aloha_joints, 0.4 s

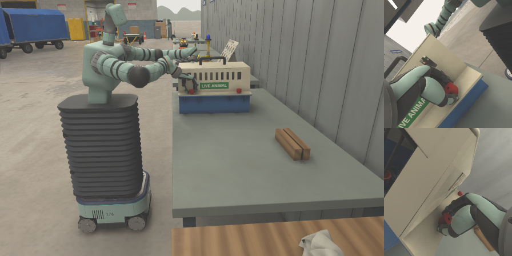R joints 71 69 -56 129 64 -88 98, 530 -165 144, 23 2 -97, 96 14 23, 22, tips 11 18 104, 18 52 106, 3 54 106. L joints 70 60 -46 83 151 -90 -41, 540 170 145, -2 -23 -97, 14 96 -23, 23, tips 13 -23 104, 19 -59 106, 3 -59 105. Torso joints 177. Base. Camera 460 -1630 507, 4 93 -37, 100 -5 -2
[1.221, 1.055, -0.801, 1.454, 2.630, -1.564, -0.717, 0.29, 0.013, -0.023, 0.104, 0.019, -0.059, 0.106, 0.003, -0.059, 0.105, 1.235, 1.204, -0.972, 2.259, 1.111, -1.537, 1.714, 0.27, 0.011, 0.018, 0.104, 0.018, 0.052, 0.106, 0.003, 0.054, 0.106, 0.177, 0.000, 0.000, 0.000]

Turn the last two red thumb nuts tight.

[1.128, 1.192, -0.782, 1.714, 2.312, -1.140, -0.463, 0.37, 0.013, -0.020, 0.104, 0.019, -0.063, 0.106, 0.003, -0.062, 0.105, 1.176, 1.323, -0.930, 2.199, 1.182, -1.057, 1.131, 0.37, 0.011, 0.014, 0.104, 0.018, 0.057, 0.105, 0.003, 0.060, 0.106, 0.177, 0.000, 0.000, 0.000]
